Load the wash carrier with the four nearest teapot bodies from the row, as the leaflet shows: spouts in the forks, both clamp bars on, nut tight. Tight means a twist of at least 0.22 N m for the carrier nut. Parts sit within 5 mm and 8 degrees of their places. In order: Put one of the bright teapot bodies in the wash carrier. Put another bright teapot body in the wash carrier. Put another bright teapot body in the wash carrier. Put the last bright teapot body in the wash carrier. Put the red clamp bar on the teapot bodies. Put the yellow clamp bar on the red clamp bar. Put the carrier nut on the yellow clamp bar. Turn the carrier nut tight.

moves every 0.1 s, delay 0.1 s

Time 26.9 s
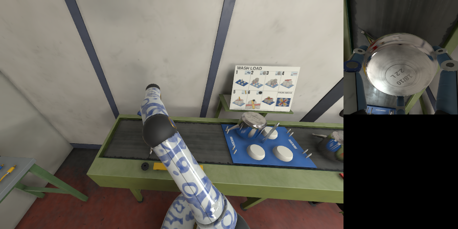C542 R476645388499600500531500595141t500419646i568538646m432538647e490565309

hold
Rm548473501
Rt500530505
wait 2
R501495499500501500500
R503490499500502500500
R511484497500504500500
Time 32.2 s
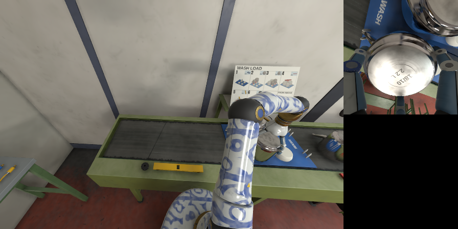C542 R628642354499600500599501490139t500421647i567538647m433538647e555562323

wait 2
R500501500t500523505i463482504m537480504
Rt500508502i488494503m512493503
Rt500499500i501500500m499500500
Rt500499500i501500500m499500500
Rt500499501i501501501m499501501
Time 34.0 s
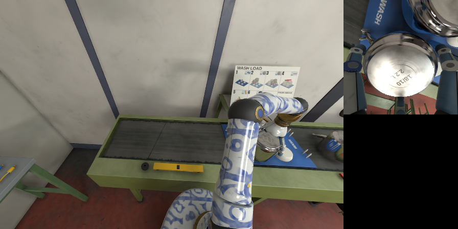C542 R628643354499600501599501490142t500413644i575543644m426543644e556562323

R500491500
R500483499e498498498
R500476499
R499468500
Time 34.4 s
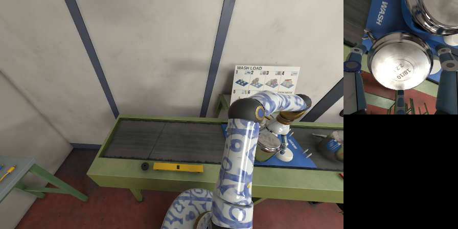C542 R628637354499600501599501490142t500414644i575543644m426543644e555561323

R500462500
R500463500
R500469500
R500478500
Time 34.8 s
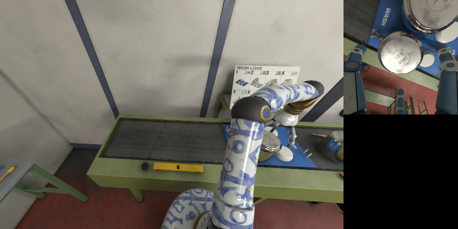C542 R628622354499600501599501490142t500414644i575543644m426543644e555557319

R500485500
hold
R500498500
R500500500500500499500
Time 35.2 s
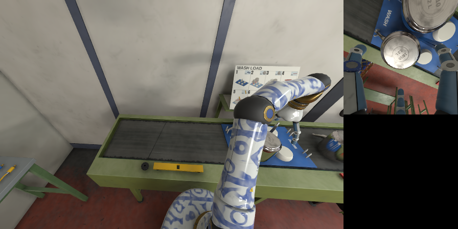C542 R628617354499600501599501490142t500414644i575543644m426543644e556556318

hold
hold
hold
B500497500
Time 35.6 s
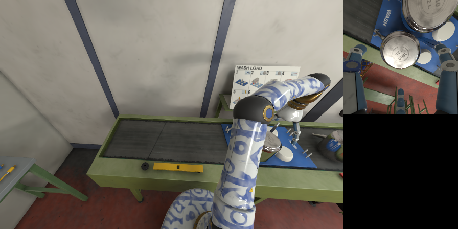C542 R628617354500600501599500490142t500414644i575543644m426543644e556556317

B500491500
R501500500 B500485500
B500479500
B500473500
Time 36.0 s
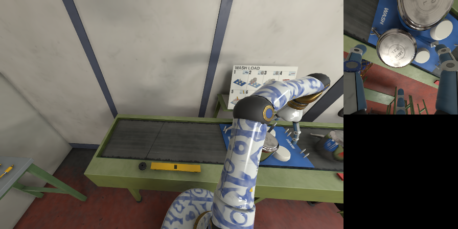C542 R628617354500600501599500490142t500414644i575543644m426543644e554556318

B500468500
B500462500
B500457501
B500454501
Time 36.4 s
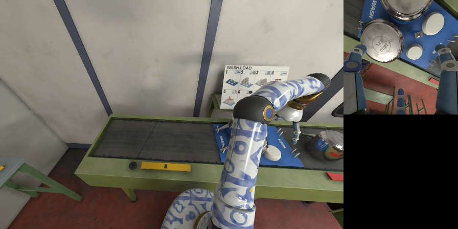C542 R628616354500600501599500490142t500414644i575543644m426543644e554556318

B500450500
B500447500
B500445500
B500444500
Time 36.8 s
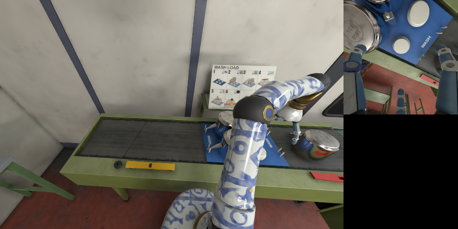C542 R628617354500600501599500490142t500414644i575543644m426543644e552556318

B500443501
B500443501
B500443500
B500444500
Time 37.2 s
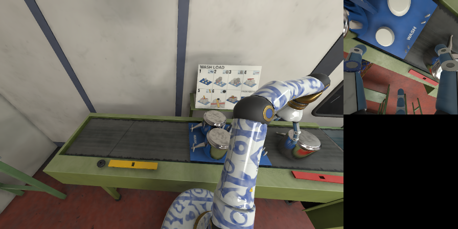C542 R628617354500600501599500490142t500414644i575543644m426543644e553556318

B500446500
B500450500
B500453500
B500457501
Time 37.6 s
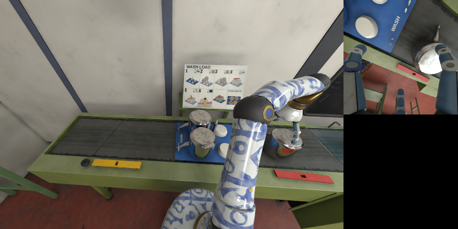C542 R628617354500600501599500490142t500414644i575543644m426543644e553556318

B500461501
B500467500
B500473500
B500478500
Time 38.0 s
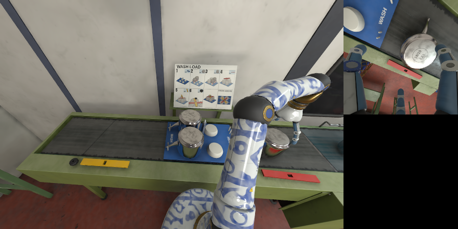C542 R628617354500600501599500490142t500414644i575543644m426543644e554556318

B500484500
B500491500
hold
hold
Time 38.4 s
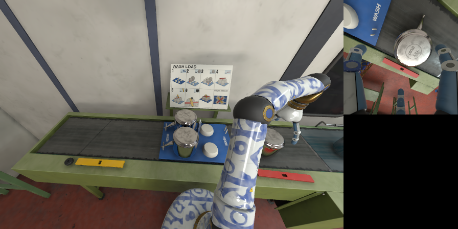C542 R628617354500600501599500490142t500414644i575543644m426543644e555556318

hold
hold
R501501501500498500500
R503503502500495500500
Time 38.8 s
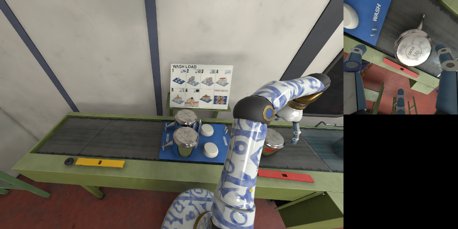C542 R628617354500600501600500490142t500414644i575543644m426543644e556556318

R506505503500491500500
R508508503500487500500t500498499i501501499m498501499
R510510504500484500500
R511511505500482500500t500498499i502501499m498501499
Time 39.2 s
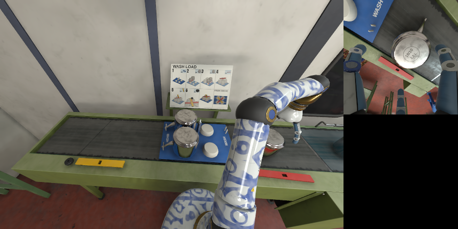C542 R631619356500600500600500506142t500413644i575543644m425543644e558557318

R512511506500481500500t500496497i504502497m496502497
R512511506500482500500t500499499i501501499m499501499
R511510505500483500500t500494496i505503496m495503496
R509509504500485500500
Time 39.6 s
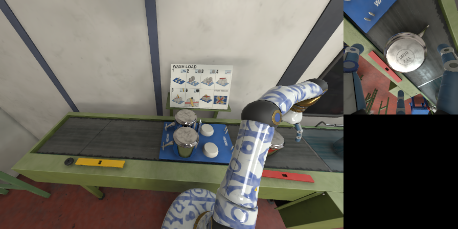C542 R636624358499600500595501533142t500410642i578545642m422545642e564561319

R507506503500489500500i504502497m496502497
R504504502501493500500
hold
hold
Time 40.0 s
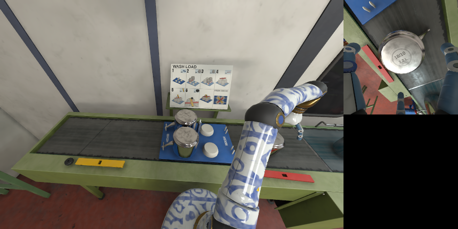C542 R639627359499600500589501546142t500405639i582547639m418547639e568563319

hold
hold
R500505501t500503501i497499501m502499501
R500511502t500508504i490495505m509495505
R500519503499499500500t500505503i496498503m504498503
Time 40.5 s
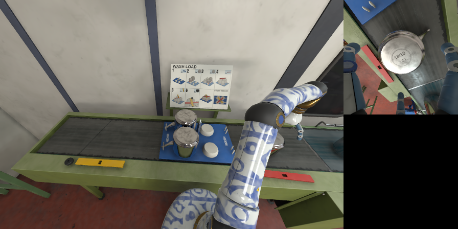C542 R639627359499600501589500546142t500406639i581547639m418547639e568563319

R500526502t500502502m502499502
R500529500t500500501i500500501m501500501e497508508
R500527500t500499499m501499500e496508508
R500522500t500511504i483490507m517490507
